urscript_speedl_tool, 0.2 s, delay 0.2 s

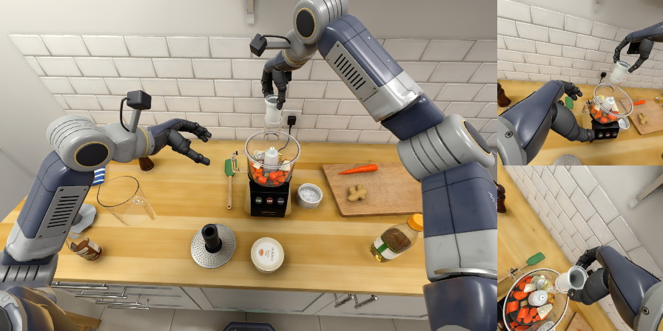R 71 275 522, 3 100 3, -37 -1 93, 49, tips 16 14 125, 24 76 125, 6 78 126, -10 43 56, -22 42 51. L -107 325 372, 74 67 10, 14 0 -99, 75, tips 15 -2 125, 24 -92 125, 6 -92 126, -10 -40 66, -21 -39 60. Base. Head 2 46. Camera 656, 0 72 69, 100 0 0

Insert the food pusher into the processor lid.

speedl(in_tool([0.001, 0.003, 0.024, 0.00, 0.00, 0.00]), a=5) # right
rq_move(165) # right
set_thumb([0.000, 0.000, 0.000]) # right
set_index([0.000, 0.000, 0.000]) # right
set_middle([0.000, 0.000, 0.000]) # right
set_ring([0.000, 0.000, 0.000]) # right
set_little([0.000, 0.000, 0.000]) # right
speedl(in_tool([0.000, 0.000, 0.000, 0.00, 0.00, 0.00]), a=5) # left
rq_move(56) # left
set_thumb([0.000, 0.000, 0.000]) # left
set_index([0.000, 0.000, 0.000]) # left
set_middle([0.000, 0.000, 0.000]) # left
set_ring([0.000, 0.000, 0.000]) # left
set_little([0.000, 0.000, 0.000]) # left
set_base([0.000, 0.000, 0.00])
set_head([0.00, 0.00])
